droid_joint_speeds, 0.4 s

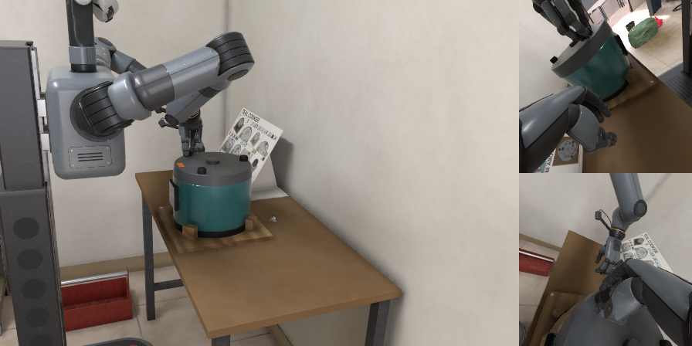R joints 112 40 -103 132 55 -36 73, 356 154 235, -2 -1 -100, 42 91 -1, 19, tips 17 29 123, 25 65 125, 6 63 124, -13 42 57. L joints 60 104 -84 120 135 -44 -79, 411 330 113, 1 0 -100, -17 99 0, 29, tips 17 -24 123, 26 -70 125, 6 -69 124, -13 -40 67. Torso joints 609. Base. Camera 4 -1300 682, 36 87 -33, 93 -37 5

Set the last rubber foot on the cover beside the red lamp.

[0.06, -0.50, 0.25, -0.05, 0.24, -1.41, 1.80, 0.96, 0.000, 0.000, 0.000, 0.000, 0.000, 0.000, 0.000, 0.000, 0.000, 0.000, 0.000, 0.000, 0.00, -0.01, 0.00, -0.01, 0.00, 0.00, 0.00, 0.70, 0.000, 0.000, 0.000, 0.000, 0.000, 0.000, 0.000, 0.000, 0.000, 0.000, 0.000, 0.000, 0.001, 0.000, 0.000, 0.000]
